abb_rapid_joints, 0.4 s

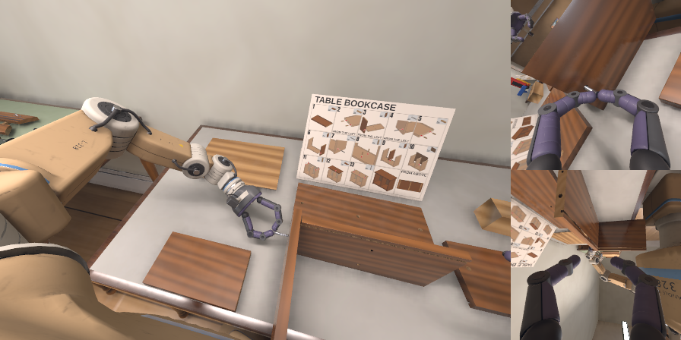R joints 94 73 -87 101 -57 50 -43, 371 -262 235, 0 85 -53, -100 0 0, 46, tips 0 -32 145, 0 31 146. L joints 83 41 -127 85 3 53 102, 351 114 74, -25 -91 -34, -65 42 -63, 1, tips 0 11 131, 0 -7 129. Torso joints 459. Base. Head 28 44. Camera 97 38 552, 63 34 -70, 47 -88 0
T_ROB_R: MoveAbsJ [94.4,72.6,-87.1,101.1,-56.6,49.5,-42.8], vmax, fine, tool0;
T_ROB_R: g_MoveTo 46.3;
T_ROB_R: Set_thumb [0.0,-32.1,145.4];
T_ROB_R: Set_index [0.0,30.8,146.3];
T_ROB_L: MoveAbsJ [82.5,41.1,-126.8,85.0,3.2,53.0,101.7], vmax, fine, tool0;
T_ROB_L: g_MoveTo 1.4;
T_ROB_L: Set_thumb [0.0,11.0,131.3];
T_ROB_L: Set_index [0.0,-7.0,129.2];
Set_torso [459.1];
Set_base [0.0,0.0,0.0];
Set_head [27.9,44.0];

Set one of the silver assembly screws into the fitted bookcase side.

T_ROB_R: g_MoveTo 46.2;
T_ROB_R: Set_thumb [0.0,-32.0,145.4];
T_ROB_L: MoveAbsJ [82.2,39.9,-126.1,84.5,2.9,52.3,102.3], vmax, fine, tool0;
T_ROB_L: g_MoveTo 0.3;
T_ROB_L: Set_thumb [0.0,6.2,128.2];
T_ROB_L: Set_index [0.0,-3.2,128.0];
Set_base [0.0,0.1,0.0];
